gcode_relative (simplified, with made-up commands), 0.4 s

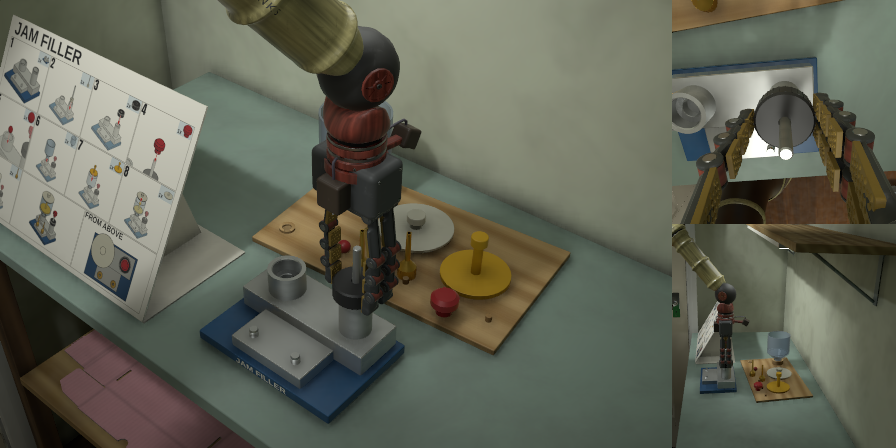R 722 -63 130, 0 0 -100, 24 -97 0, 56. Camera 282 -686 810, 44 66 -62, 83 -55 0

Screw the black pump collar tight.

G91 G1 X0.2 Y0.5 Z0.3 A-0.1 B0.0 C0.7 S65.6
